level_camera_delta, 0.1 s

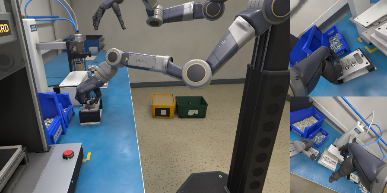R -154 48 953, 0 100 0, -99 0 -11, 96, tips 15 -12 123, 21 106 124, 4 106 125, -13 107 122, -28 104 102. L -239 347 786, -9 99 7, 98 8 16, 2, tips 18 -34 107, 19 -57 109, 6 -45 63, -10 -43 56, -22 -42 51. Camera 413, 0 37 93, 100 1 0

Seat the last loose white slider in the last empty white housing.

R500500500500500500500 L500502501503501493498t500495497i501506497m500500500r500501500l500500500
